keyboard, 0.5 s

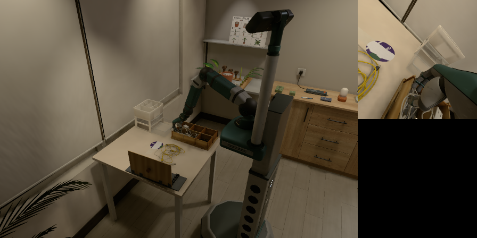R -9 1069 1638, 11 99 1, -78 8 63, 21, tips 15 29 124, 24 64 125, 6 65 125. Base. Camera 1151, 0 51 86, 100 0 0

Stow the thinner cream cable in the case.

> x15 thumb 0 9 0 index 0 -7 0 middle 0 -8 0
